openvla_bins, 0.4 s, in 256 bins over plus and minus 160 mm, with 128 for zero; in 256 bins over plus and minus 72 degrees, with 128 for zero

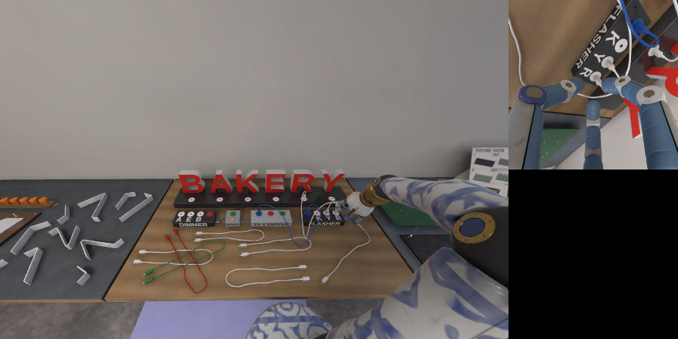R 382 177 709, -4 50 87, -13 -86 49, 26, tips 0 -21 147, 18 10 147, -18 10 147. Base. Camera 714, 0 -82 -58

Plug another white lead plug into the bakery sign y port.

113 157 87 84 157 155 45 128 128 128 128 128 128 128 128 128 128 128 128
